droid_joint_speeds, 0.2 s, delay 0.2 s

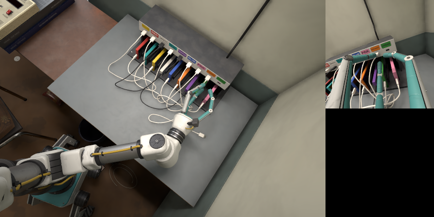R joints 9 -9 58 110 58 -53 75, 541 -567 149, 97 -22 -7, -19 -61 -77, 24, tips 0 -19 199, 16 9 199, -16 9 200. Torso joints 465. Base. Camera 180 -464 841, 32 3 -95, 33 -94 8

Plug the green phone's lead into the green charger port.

[0.02, -0.07, -0.02, 0.14, -0.31, -0.02, 0.18, 0.86, 0.000, 0.000, 0.000, 0.000, 0.000, 0.000, 0.000, 0.000, 0.000, 0.000, 0.000, 0.000, 0.00]
